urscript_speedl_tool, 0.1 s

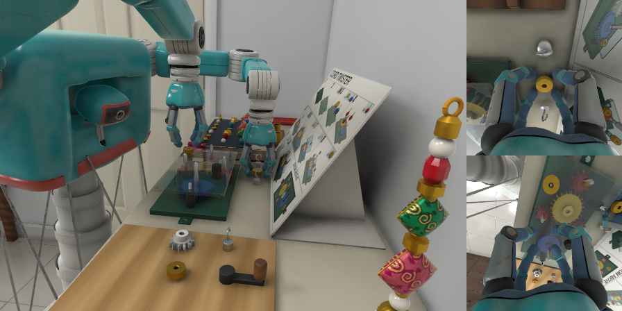R -99 201 653, 0 100 0, 85 0 -53, 34, tips 0 -24 123, 24 0 123, 0 24 123, -24 0 123. L 71 299 721, 0 100 0, 78 0 62, 39, tips 0 27 123, 26 0 123, 0 -26 123, -26 0 123. Base. Camera 314, 1 34 94, 100 -3 0

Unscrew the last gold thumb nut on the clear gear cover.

speedl(in_tool([0.123, -0.151, 0.035, 0.03, 0.06, 1.43]), a=5) # right
rq_move(185) # right
set_thumb([0.000, 0.000, 0.000]) # right
set_index([0.000, 0.000, 0.000]) # right
set_middle([0.000, 0.000, 0.000]) # right
set_ring([0.000, 0.000, 0.000]) # right
speedl(in_tool([0.000, 0.000, 0.000, 0.00, 0.00, 0.00]), a=5) # left
rq_move(176) # left
set_thumb([0.000, 0.000, 0.000]) # left
set_index([0.000, 0.000, 0.000]) # left
set_middle([0.000, 0.000, 0.000]) # left
set_ring([0.000, 0.000, 0.000]) # left
set_base([0.000, 0.000, 0.00])
